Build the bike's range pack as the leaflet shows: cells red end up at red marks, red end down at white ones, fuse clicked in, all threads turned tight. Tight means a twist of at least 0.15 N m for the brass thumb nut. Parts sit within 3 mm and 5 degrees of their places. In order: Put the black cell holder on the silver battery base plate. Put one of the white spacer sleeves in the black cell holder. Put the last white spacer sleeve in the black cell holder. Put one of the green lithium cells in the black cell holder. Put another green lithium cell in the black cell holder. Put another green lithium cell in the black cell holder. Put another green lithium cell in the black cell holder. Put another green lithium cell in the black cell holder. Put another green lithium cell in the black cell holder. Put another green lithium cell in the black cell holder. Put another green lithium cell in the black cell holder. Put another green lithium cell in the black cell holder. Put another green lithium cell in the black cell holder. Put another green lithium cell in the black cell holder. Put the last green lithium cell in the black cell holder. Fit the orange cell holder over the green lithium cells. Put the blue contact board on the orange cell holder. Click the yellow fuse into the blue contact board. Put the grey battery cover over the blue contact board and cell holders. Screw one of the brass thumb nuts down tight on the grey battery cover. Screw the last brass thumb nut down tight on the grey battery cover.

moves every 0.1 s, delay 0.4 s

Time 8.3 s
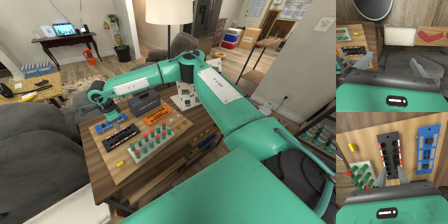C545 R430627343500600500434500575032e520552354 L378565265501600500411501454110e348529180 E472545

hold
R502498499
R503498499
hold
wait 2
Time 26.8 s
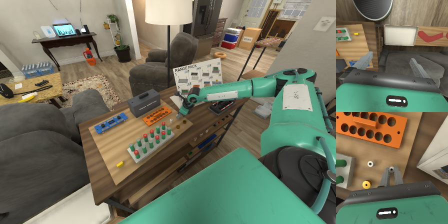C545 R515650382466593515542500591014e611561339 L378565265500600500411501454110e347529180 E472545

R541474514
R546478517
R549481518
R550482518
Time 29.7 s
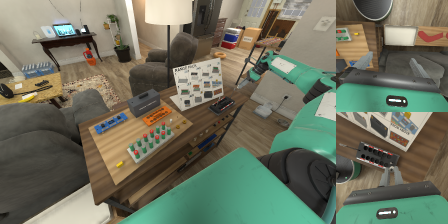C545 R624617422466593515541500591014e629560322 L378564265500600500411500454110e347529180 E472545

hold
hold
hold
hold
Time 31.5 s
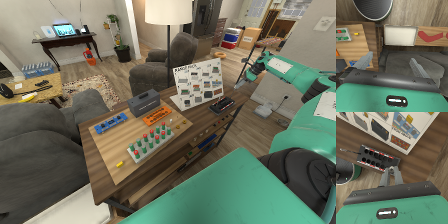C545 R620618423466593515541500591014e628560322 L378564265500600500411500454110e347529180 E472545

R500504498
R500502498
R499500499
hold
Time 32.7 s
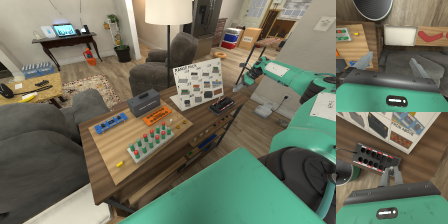C545 R620625423466593516542500591014e627561323 L378564265500600500411500454110e347529180 E472545

R500518499
R499512499e495501506
R500507499e496499504
R500502499
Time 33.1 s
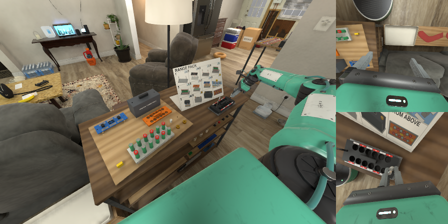C545 R620637423466593515541500591014e626564325 L378564265500600500411500454110e347529180 E472545

hold
hold
hold
R499500498500500500512
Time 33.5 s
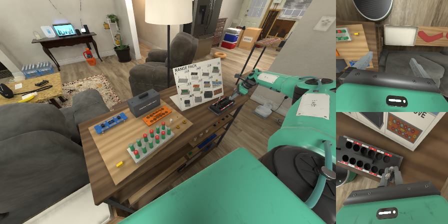C545 R620644423466593516541500591014e624564327 L378564265500600500411500454110e347529180 E472545

hold
hold
R500498499
R500491499
R499479499500498500500
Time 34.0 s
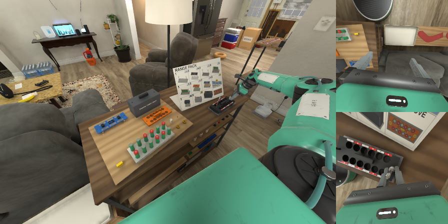C545 R620644423466593516541500591026e624564327 L378564265500600500411500454110e347529180 E472545

R499465498500496500500
R499453497500493500500
R496447496500490500500
R492446495500488500500
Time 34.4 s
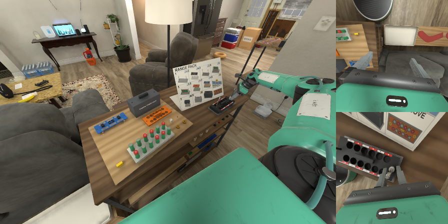C545 R620642423466593515541500591026e624564327 L378564265500600500411500454110e347529180 E472545

R483450491500487500503
R473458486500487500500
R464471482500487500500
R456487479500488500500
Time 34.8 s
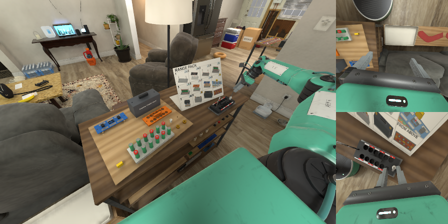C545 R618622422464593511530500595026e626561325 L378564265500600500411500454110e347529180 E472545

R452500478499490500500
R451507477499490500500e502499496
R451511477500490501500e502499498
R451511477500491501500
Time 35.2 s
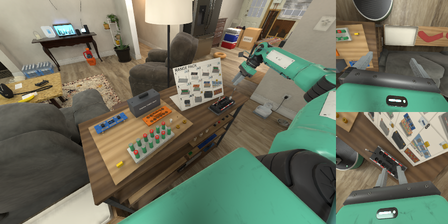C545 R608607418463593505513500599029e628558322 L378564265500600500411500454110e347529180 E472545

R452512477500491501500
R451511477500491501500
R451512477499491500500
R451511478499491500500
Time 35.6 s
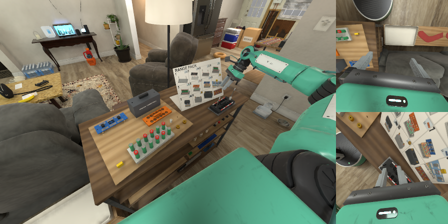C545 R584611407463593499496500600029e631559319 L378565265500600500411500454110e347529180 E472545

R451511478500491501503e489494512
R453511477500490501500
R453510478500491501500
R452511477500491500500
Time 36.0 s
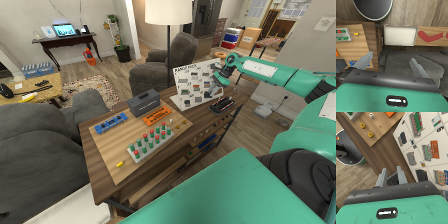C545 R563616398464593493482500598029e629559321 L378565265500600500411500454110e347529180 E472545

R452511478500491500500
R453511478500491501500
R453511478500490501500e475495522
R453512478500490500500
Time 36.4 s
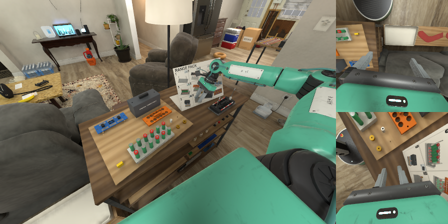C545 R542621389465593488469500595032e624557327 L378564265500600500411500454110e347529180 E472545

R455514479500490500503
R458518480500490500500
R468520484500492501500 L501499499
R482520490500495501500
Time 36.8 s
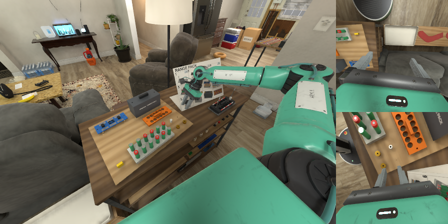C545 R521626380467593483455500589032e615556336 L378564265500600500411500454110e347529180 E472545

R493515496500497501500
R499506498
R500500499
hold
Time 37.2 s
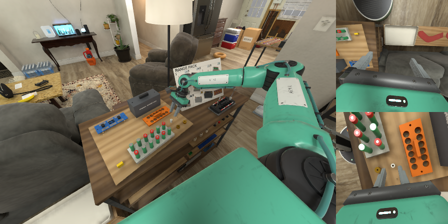C545 R505635373469593479443500582035e602557345 L378565265501600500411501454110e348529180 E472545

hold
hold
hold
R502499500
hold
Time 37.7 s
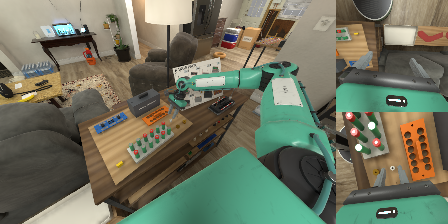C545 R503638372469593478442500581035e600559346 L378565265500600500411501454110e348529180 E472545

hold
hold
R501508499e494499503
R501517499e493503504
R500519500
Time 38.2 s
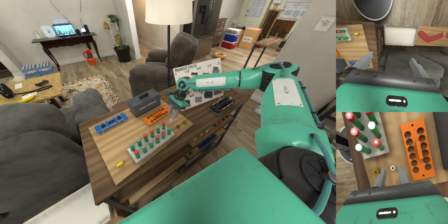C545 R504638373469593478442500581035e600559346 L378565265500600500411501454110e348529180 E472545

R500517500
R501515499
R501512499
R501507499
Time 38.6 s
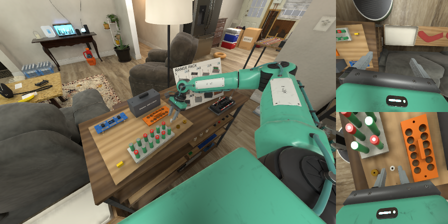C545 R504643373469593478442500581035e599559347 L378564265500600500411501454110e348529180 E472545

hold
hold
R501499499501500500472
hold
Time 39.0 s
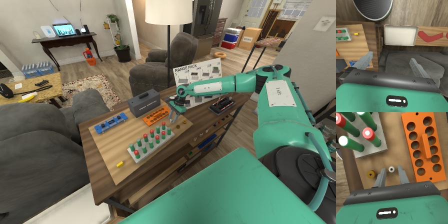C545 R504649373469593478442500581035e598562348 L378565265500600500411501454110e348529180 E472545

R500499499500500500500
hold
hold
hold
hold
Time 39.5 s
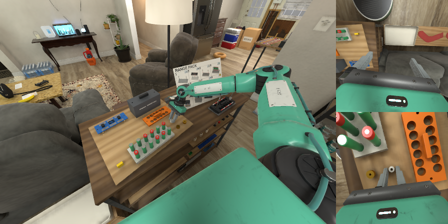C545 R504649373469593479442500581022e598562348 L378565265500600500411501454110e348529180 E472545

hold
R501488499
R504476500
R516470505
R529471509
R540474513e524492484
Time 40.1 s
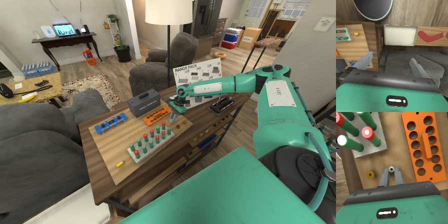C545 R504649373469593478442500581015e598562348 L378565265500600500411501454110e348529180 E472545

R546478515
R548480516
R549482516
R549482516
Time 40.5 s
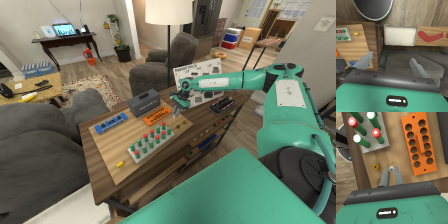C545 R511638375469593479442499581015e605559344 L378565265501600500411501454110e348529180 E472545

R549482516
R548483516
R548483516e512498487
R549483516e510497489
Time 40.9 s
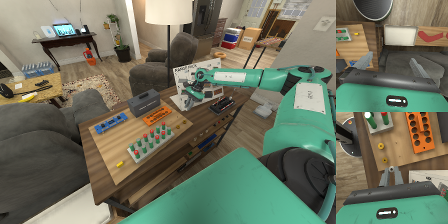C545 R531629382469593478442500581015e617558334 L378564265500600500411501454110e347529180 E472545

R548483516
R549483516
R548485516
R546489515
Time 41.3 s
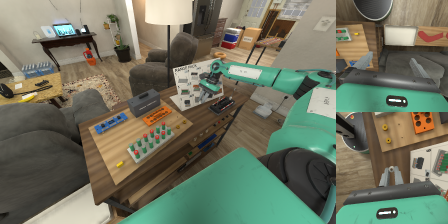C545 R553622389469593478442500581015e624558327 L378564265500600500411501454110e347529180 E472545

R541495513
R528504509
R514511504
R505508501
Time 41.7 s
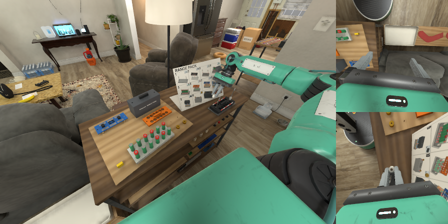C545 R574615396469592478442500581015e628559323 L378565265500600500411500454110e347529180 E472545

hold
hold
hold
hold
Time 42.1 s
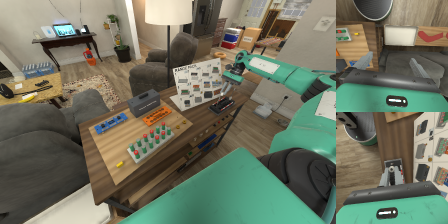C545 R587617401469593478442500581015e627559323 L378565265500600500411500454110e347529180 E472545

hold
R499499499
hold
R499499498
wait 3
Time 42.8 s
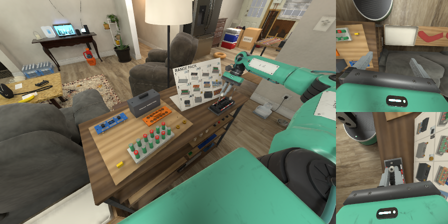C545 R588617401470593478442500581015e627559323 L378565265500600500411500454110e347529180 E472545

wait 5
R496500497
R493500494
R492500493
R493500494
R496500496
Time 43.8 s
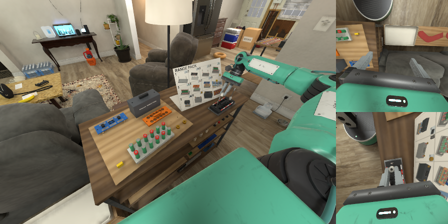C545 R587618401470593478442500581015e628559323 L378565265500600500411500454110e347529180 E472545

hold
hold
R500499499
R500501499
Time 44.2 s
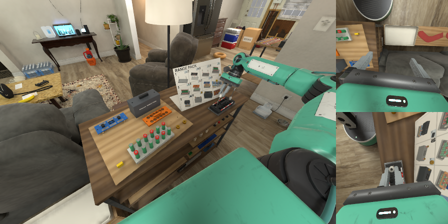C545 R584618399470593478442500581015e628560322 L378565265500600500411500454110e347529180 E472545

R500503499
R500504499
R500505499
hold
hold
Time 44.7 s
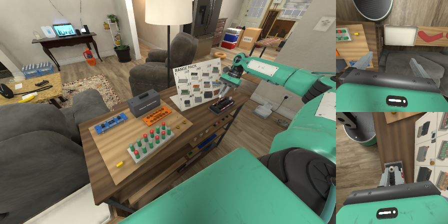C545 R584619398470593478442500581015e628560322 L378565265500600500411500454110e347529180 E472545

hold
R499509498
R499520499
R500526499
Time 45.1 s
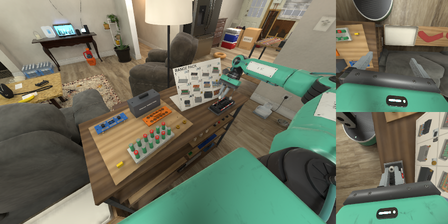C545 R584621398470593478442500581015e628560322 L378565265500600500411500454110e347529180 E472545

R500527499e495501504
R500526499e495501505
R500525499e494502506
R500523499e495503505
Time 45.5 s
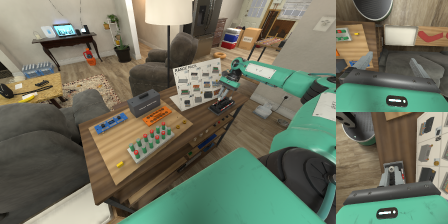C545 R584625399470593478442500581015e628561323 L378565265500600500411500454110e347529180 E472545

R500518499e496503505
R500512499e497502504
R500508499
hold
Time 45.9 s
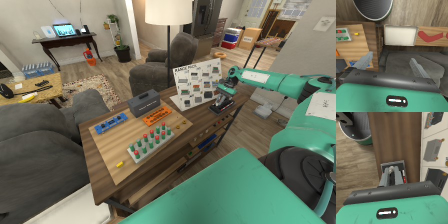C545 R584638398470593478442500581015e626562325 L378565265500600500411500454110e347529180 E472545

hold
hold
R500500498500500500511
hold
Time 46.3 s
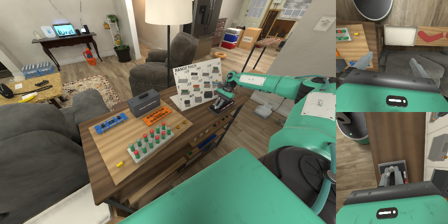C545 R584644398470593478442500581015e625563326 L378565265500600500411500454110e347529180 E472545

R500500499
hold
R500496499
R500486499501500499500
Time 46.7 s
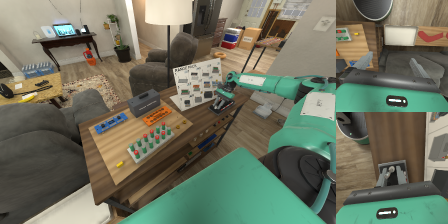C545 R584644398469593478442500581026e625563326 L378565265500600500411500454110e347529180 E472545

R500474499
R498461498502500498500
R496452498503500497503
R492449495503500496500
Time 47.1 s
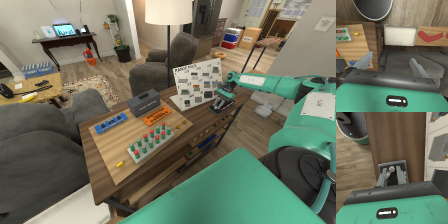C545 R584643398470593478442500581026e625563326 L378565265500600500411500454110e347529180 E472545

R486452492503500495500
R476462487503500495500
R466473483502500496500
R459487480502500497500
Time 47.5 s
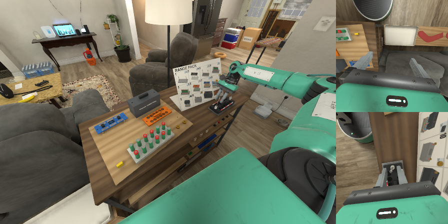C545 R583626398473594481442499581029e628561322 L378565265500600500411500454110e347529180 E472545

R455499478502500497500e494494506
R454505477502500497500e492494510
R454505477502500497503e489495513
R455506477502500497500e487495515
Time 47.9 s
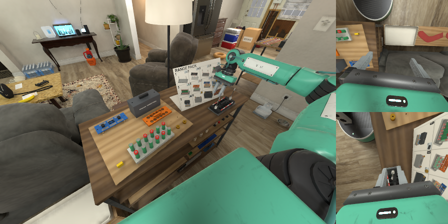C545 R573612394479597485442500582029e630559320 L378565265500600500411500454110e347529180 E472545

R455506477502500498500e485493516
R455506477502500498500e481492519
R455505477502500497500e478491521
R455505477502499497500
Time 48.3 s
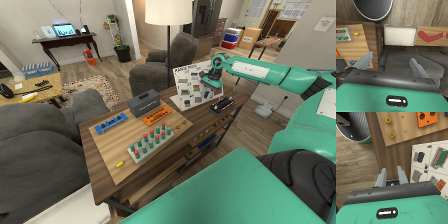C545 R551614383485598489442500582032e627557324 L378565265500600500411500454110e347529180 E472545

R454505477502499497500
R455506477502500497500
R454506478503500497503e461490526
R455506478503500497500e458490525
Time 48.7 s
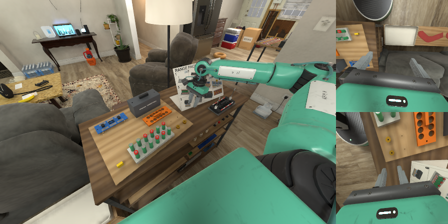C545 R531617374489599492442500582032e619553332 L378565265500600500411500454110e347529180 E472545

R456507478502500498500e456492523
R459511479502500497500
R464515481503500497500
R476518487502500498500
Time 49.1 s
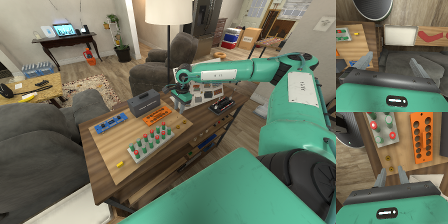C545 R510620365495600496442500581035e604550343 L378565265500600500411500454110e347529180 E472545

R489518494
R498511498
R501503499
hold
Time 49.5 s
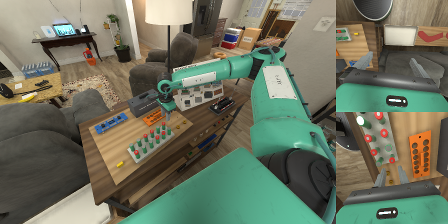C545 R493626356500600500442500581035e585548352 L378565265500600500411501454110e348529180 E472545

hold
hold
hold
R502499500
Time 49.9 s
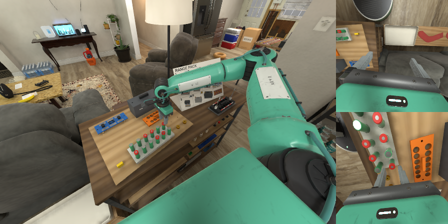C545 R491630356500600500442500581035e581550354 L378565265500600500411501454110e348529180 E472545

hold
R502499500
hold
hold
hold
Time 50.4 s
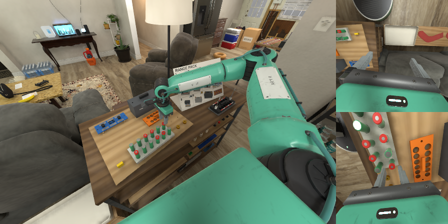C545 R491630356500600500442500581035e581550354 L378565265501600500411501454110e348529180 E472545

R500507499
R499515499
R500517499
R501516499e494504502
